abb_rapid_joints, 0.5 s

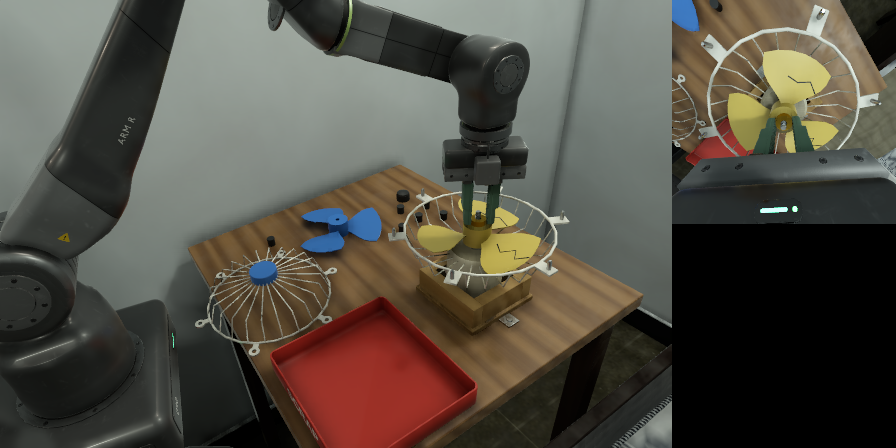R joints -4 51 63 0 67 -60, 675 -19 168, 0 0 -100, 90 -43 0, 23. Torso joints 450. Camera 308 -524 571, 22 81 -55, 94 -33 -11
MoveAbsJ [-4.3,50.5,63.0,0.0,66.6,-60.1], vmax, fine, tool0;
g_MoveTo 23.1;
Set_torso [449.7];

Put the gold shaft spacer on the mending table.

MoveAbsJ [-5.1,48.3,61.8,0.3,69.8,-58.8], vmax, fine, tool0;
g_MoveTo 20.4;
